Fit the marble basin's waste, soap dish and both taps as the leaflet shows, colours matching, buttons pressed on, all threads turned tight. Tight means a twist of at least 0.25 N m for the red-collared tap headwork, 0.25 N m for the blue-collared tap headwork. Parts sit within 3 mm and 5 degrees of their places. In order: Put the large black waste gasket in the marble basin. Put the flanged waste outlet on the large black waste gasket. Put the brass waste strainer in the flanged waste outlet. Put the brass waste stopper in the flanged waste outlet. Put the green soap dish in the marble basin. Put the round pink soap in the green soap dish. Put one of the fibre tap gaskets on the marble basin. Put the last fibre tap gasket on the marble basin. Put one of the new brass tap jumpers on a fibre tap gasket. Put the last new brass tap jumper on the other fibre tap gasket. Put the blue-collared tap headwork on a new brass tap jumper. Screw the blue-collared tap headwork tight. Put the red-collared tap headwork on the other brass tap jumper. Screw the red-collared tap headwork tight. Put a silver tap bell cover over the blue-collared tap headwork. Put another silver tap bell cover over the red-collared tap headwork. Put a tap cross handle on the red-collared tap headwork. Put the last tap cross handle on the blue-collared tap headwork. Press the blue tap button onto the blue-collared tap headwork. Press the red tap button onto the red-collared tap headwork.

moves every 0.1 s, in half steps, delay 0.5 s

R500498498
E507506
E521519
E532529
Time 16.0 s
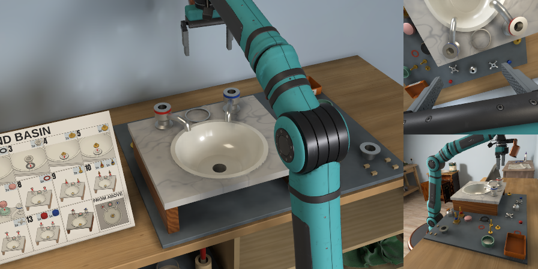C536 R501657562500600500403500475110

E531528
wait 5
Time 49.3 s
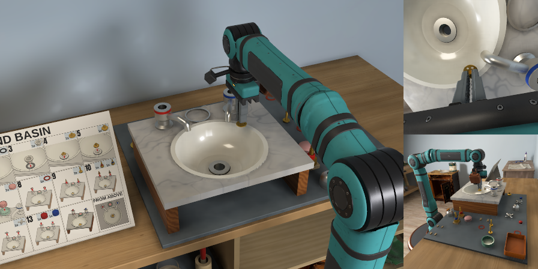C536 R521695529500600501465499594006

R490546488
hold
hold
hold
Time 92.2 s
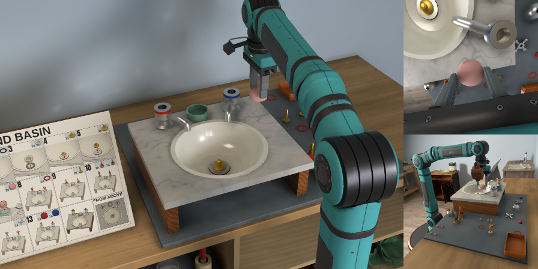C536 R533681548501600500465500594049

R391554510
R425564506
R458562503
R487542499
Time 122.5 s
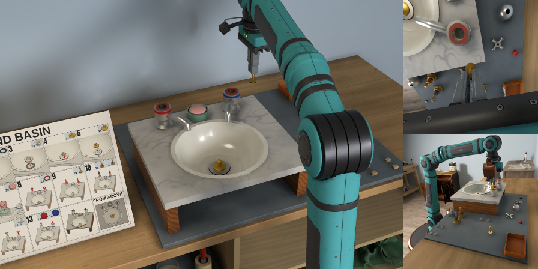C536 R529674566500600501465499594007

hold
hold
hold
R501498498
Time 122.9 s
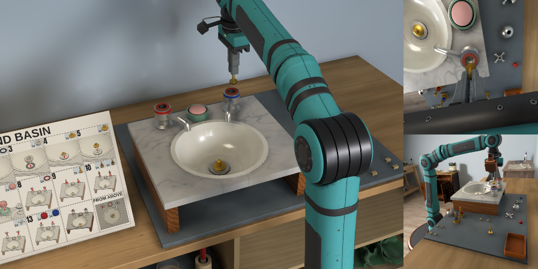C536 R517675560500600501465500594007

hold
hold
hold
R503498499
hold
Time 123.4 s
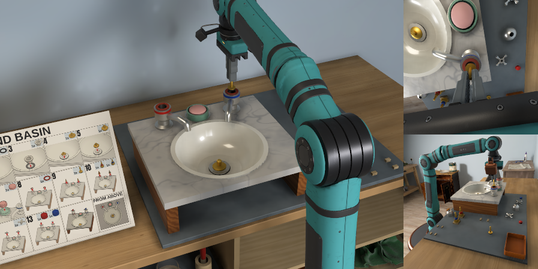C536 R517678559500600500465500594007

hold
R501498498
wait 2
R501502496
R501504496
R501506496
R501506498
R501506498
R501506498
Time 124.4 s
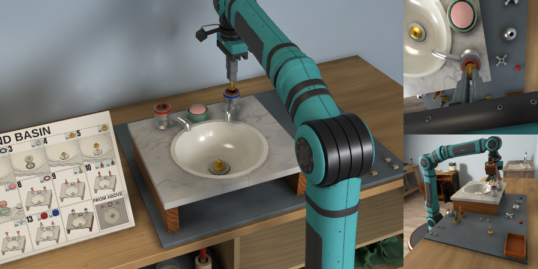C536 R517678560500600500465500593007

R501504498
R501502498
R501502498
R501502498
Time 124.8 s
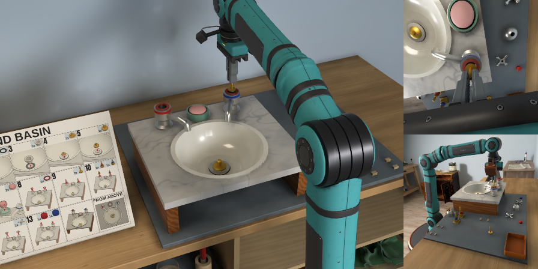C536 R517679559500600500465500593007

R501502498
R501504498
R501506498
R501508498
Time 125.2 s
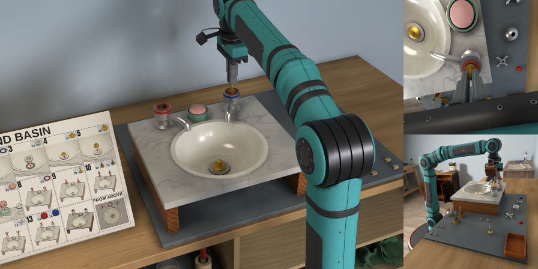C536 R517680559500600500465500593007

R501510498
R501510498
R501510498
R501510498
